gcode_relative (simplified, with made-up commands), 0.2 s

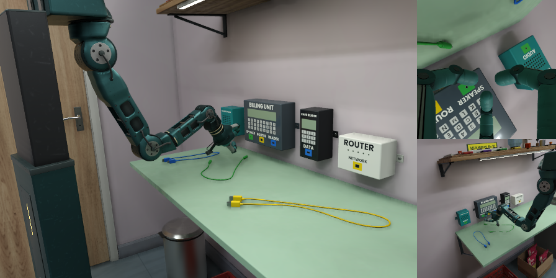R 653 6 96, 86 36 -37, 13 54 83, 27, tips 0 -22 137, 19 11 136, -19 11 137. Base. Camera -340 -998 420, 63 74 -22, 75 -66 -6

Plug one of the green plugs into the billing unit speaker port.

G91 G1 X1.7 Y-5.7 Z-0.6 A-5.8 B1.8 C5.2 S26.7
